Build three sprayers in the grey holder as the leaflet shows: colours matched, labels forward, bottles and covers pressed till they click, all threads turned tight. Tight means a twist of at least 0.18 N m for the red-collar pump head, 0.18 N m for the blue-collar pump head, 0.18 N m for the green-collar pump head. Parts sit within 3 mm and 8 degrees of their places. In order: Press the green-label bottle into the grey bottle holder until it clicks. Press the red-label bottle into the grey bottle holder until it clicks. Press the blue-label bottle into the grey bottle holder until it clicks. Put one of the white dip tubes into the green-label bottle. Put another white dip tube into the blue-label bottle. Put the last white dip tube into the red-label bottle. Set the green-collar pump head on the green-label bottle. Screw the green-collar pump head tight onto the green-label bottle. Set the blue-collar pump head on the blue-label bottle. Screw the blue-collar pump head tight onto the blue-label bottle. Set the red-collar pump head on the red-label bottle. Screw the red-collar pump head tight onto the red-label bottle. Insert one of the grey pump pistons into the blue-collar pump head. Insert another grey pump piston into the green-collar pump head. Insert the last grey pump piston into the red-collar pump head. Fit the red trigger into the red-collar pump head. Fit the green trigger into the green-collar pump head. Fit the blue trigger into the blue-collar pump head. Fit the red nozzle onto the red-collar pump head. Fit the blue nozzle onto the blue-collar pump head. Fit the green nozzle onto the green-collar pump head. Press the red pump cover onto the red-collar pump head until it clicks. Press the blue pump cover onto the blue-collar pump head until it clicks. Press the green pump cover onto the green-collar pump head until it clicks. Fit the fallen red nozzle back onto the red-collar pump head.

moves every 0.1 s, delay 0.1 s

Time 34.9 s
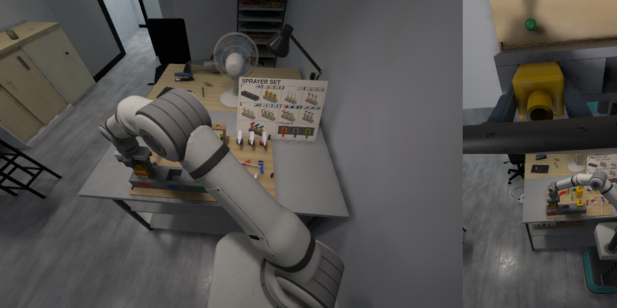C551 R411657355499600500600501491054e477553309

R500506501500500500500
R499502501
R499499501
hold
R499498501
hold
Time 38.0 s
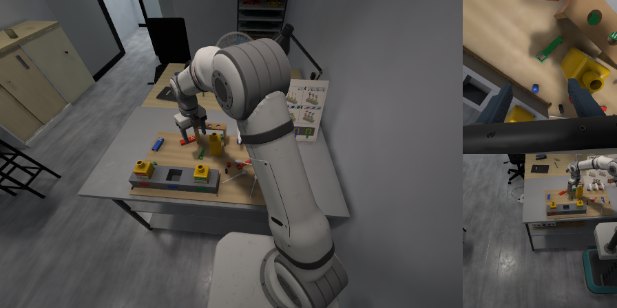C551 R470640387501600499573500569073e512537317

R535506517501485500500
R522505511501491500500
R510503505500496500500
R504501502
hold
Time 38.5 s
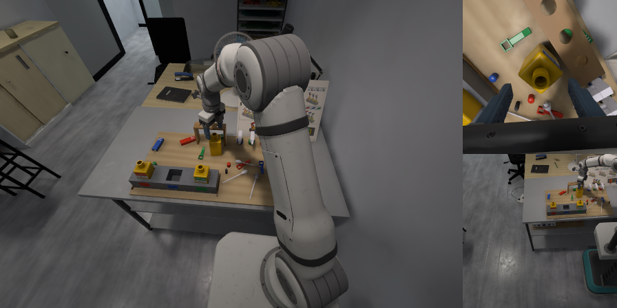C551 R483642394500600500558500581073e516538320

hold
hold
hold
R500500499500506500500
R500501498500514500500
R499504497500526499500
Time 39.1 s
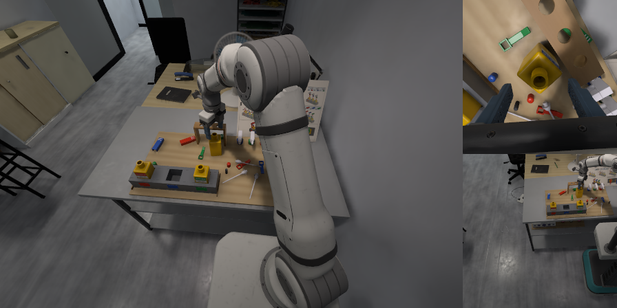C551 R484642393500600500563500578073e516538320

R499507498500535499500
R498510501501541500500
R498514504502542501500
R498524503501535501500
R499532502500525501500
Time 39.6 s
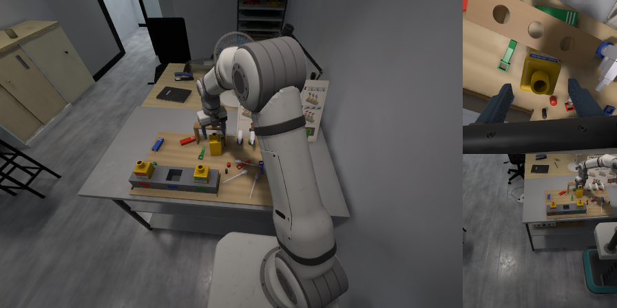C551 R483647394500600501597500525073e514540322

R500531501500513500500
R500522500500505500460
R500511499500500500460
R500504500500500500460
R500500500500500500460
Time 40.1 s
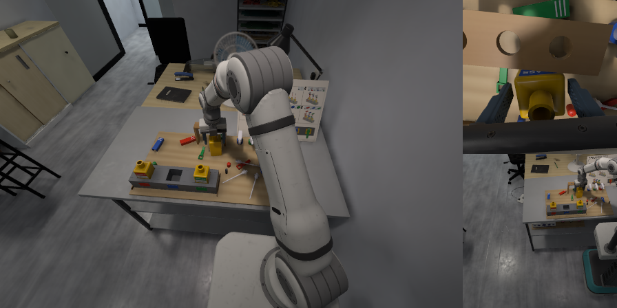C551 R483659394500600500600500509063e513544326

R500499500500500500460
R500499500500499500490
R500499500500500500490
R500500500500500500490
R500500500500500500490
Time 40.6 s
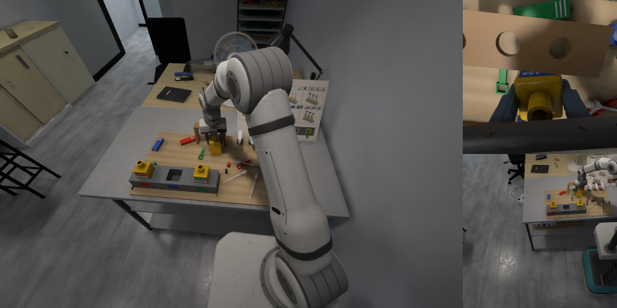C551 R482659394500600500600500509051e513544326

hold
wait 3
R500495500
R500490499
R499488497500497500500
R497490494500493500500
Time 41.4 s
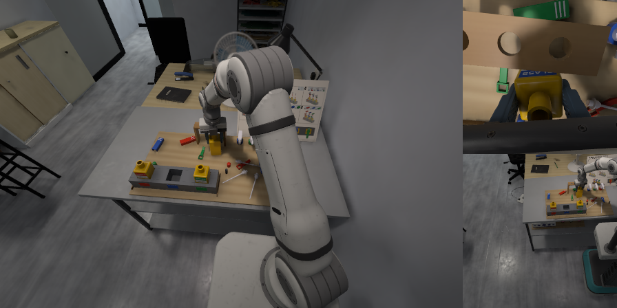C551 R482656394500600500600500509050e513543325

R495492493499490500500
R494494491499488500500
R493497489499485500500
R491498486499481500500
R487496482498473500500
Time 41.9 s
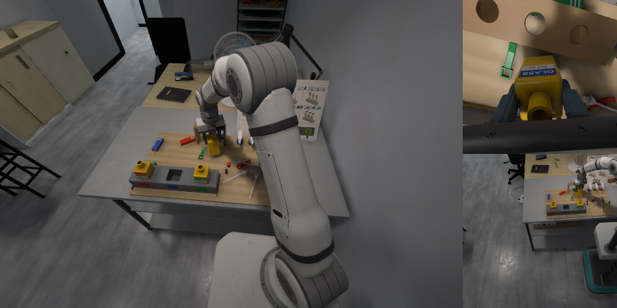C551 R480653390500600499595500530050e512540322

R484494478498465500500
R480492476498457500500
R478488475499453501500
R476484478500452501500
R476480480502452502500
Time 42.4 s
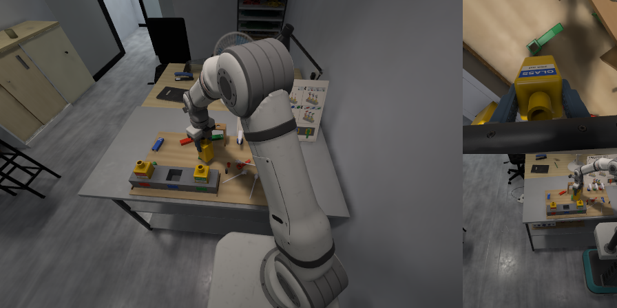C551 R470649378501600497554502584050e509536314

R475480482502451502500
R475481481502451501500
R476484479501451500500
R477487477501451500500
R477490476500451500500
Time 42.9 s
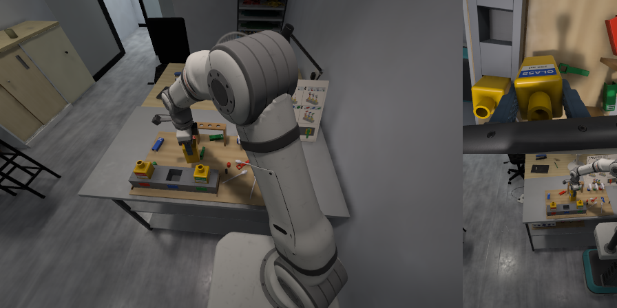C551 R458640368500600501471499596050e506532305

R478492476500451500500
R478494475499451499500
R479495475499451499500
R480498477499454500500
R483502481499460500500
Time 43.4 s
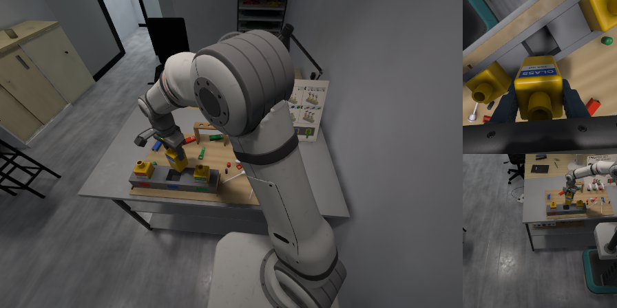C551 R446637356500600501409500541050e503531299

R489508487500474500500
R494513494500487500500
R499510498
hold
hold
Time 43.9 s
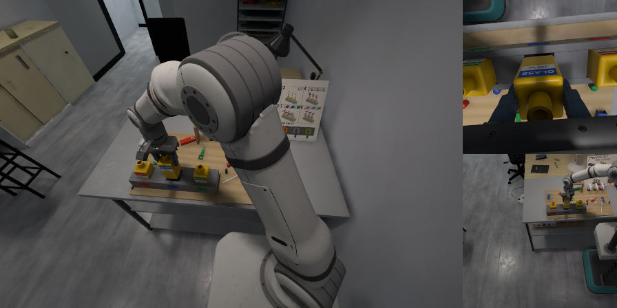C551 R442641351500600500400500509052e500532299

hold
R500504501
R500507502499500501500
R500509502
R500508501
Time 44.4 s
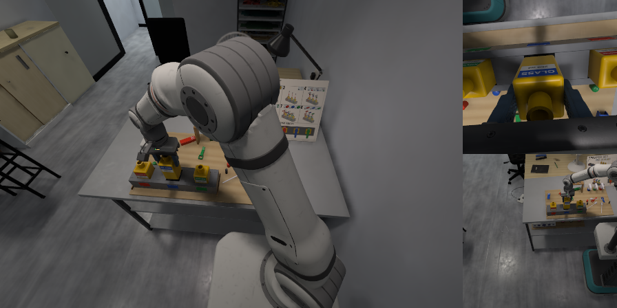C551 R442643352499600500400499509054e500533300

R500508499
R500508499
hold
R500502500
hold
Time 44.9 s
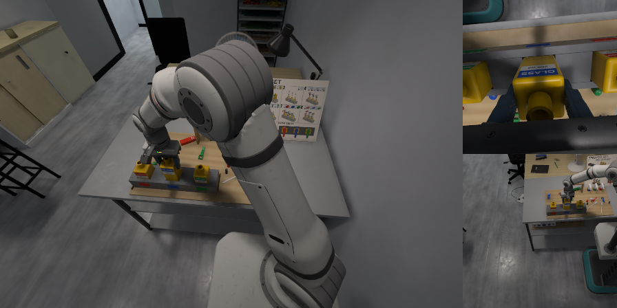C551 R442646352499600500400499509054e499534301

hold
R500510500
R500520500
R500524500
R500520500
R500515500
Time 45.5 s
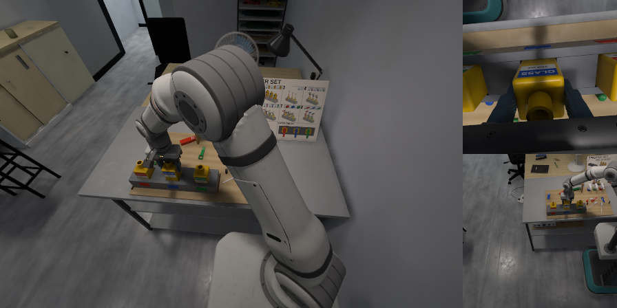C551 R442654352499600499400500509054e496537304

R500510500
R500505500
hold
hold
R500505500
R500509500
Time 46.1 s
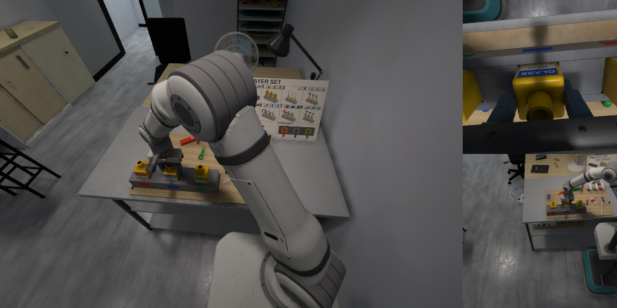C551 R442657352499600500400499509054e494538305

R500513500
R500516500
hold
hold
R500510501
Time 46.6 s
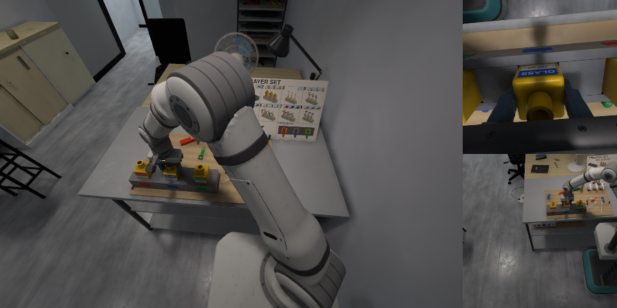C551 R441657353500600500400500509054e493539306

R500505501
R500502501
R500499501
R500498501
hold
hold
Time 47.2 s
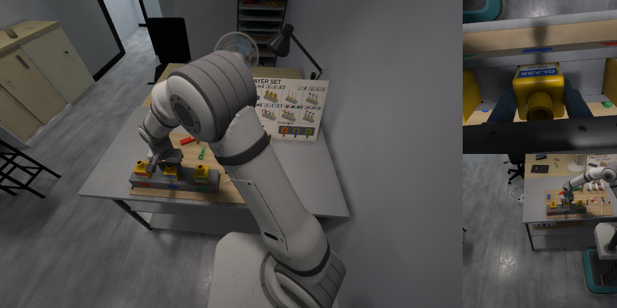C551 R442657352500600500400500509054e495538305

R500498501500500500516
hold
hold
hold
hold
hold
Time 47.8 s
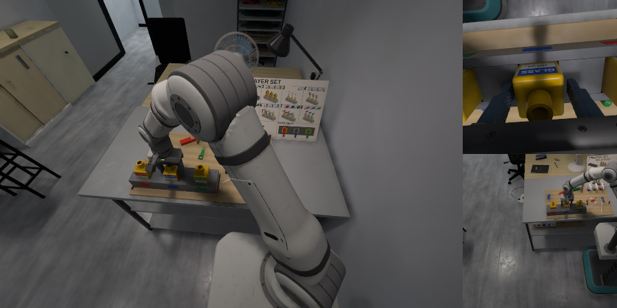C551 R442657352500600500400500509070e495538305

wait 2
R500490500
R501478500
R502467500500501500500
R505463502500503500489
R521467510502509502500
R540476518503515503477
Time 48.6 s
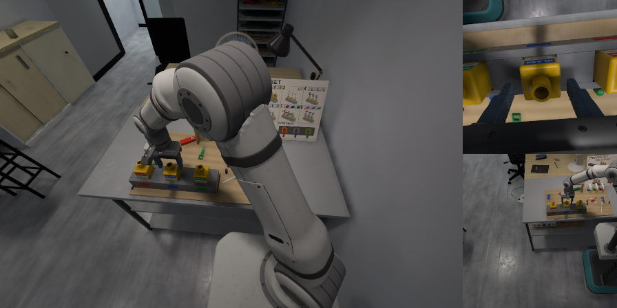C551 R444643353499600500401499512066e502531300

R557492522503521502500
R563508521503524500483
R565521516502524497500
R566527510501524496488
R566530506500524496500
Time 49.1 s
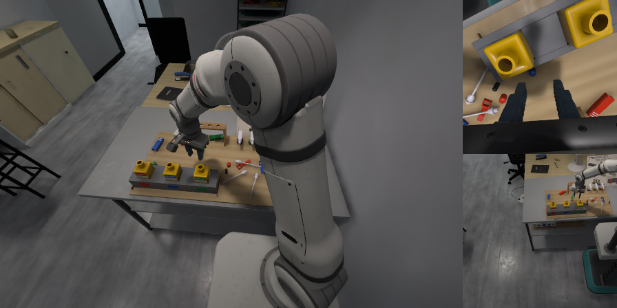C551 R473645362500600505412497548031e515527301

R567529504500524497500
R567527502500525497500
R566526502501525497500
R561526502501523498500
R552525502501520499500
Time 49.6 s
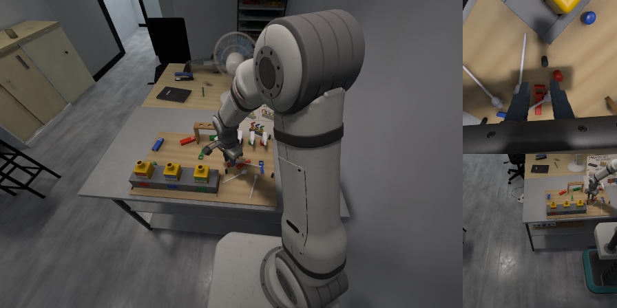C551 R506659363506600504441500581026e525528308

R535523501501513499500
R517519501501506499500
R505512500500502499500
hold
R500500500
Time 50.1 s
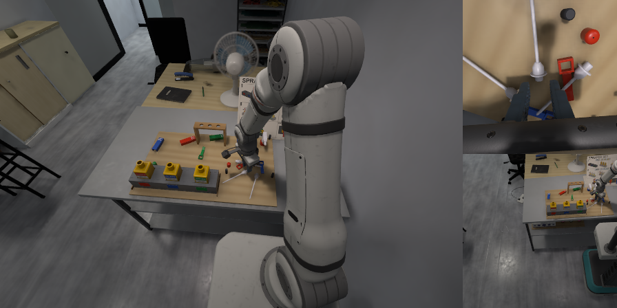C551 R519668364507600504455500589026e528531314

hold
hold
hold
R501506501
R501512501
R502515501
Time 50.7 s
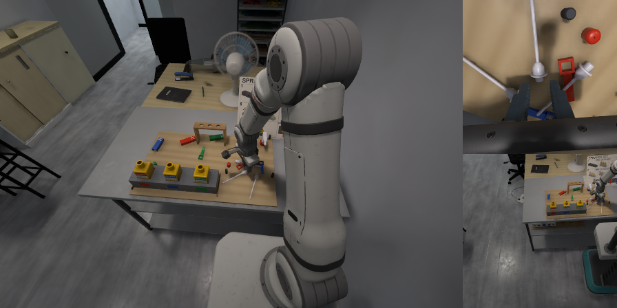C551 R519669364508600504455500589026e527532316

R502513500
R501508500
hold
hold
R500499500501500500474
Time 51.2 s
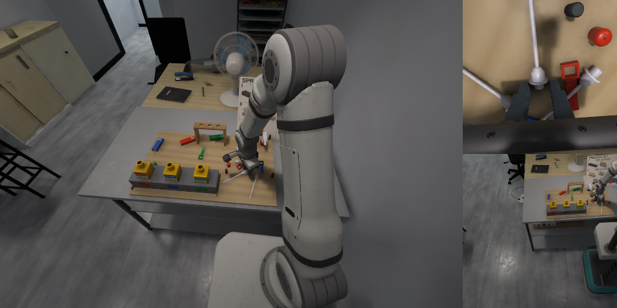C551 R520674364508600504455500589026e527534319

hold
R500500500
hold
hold
hold
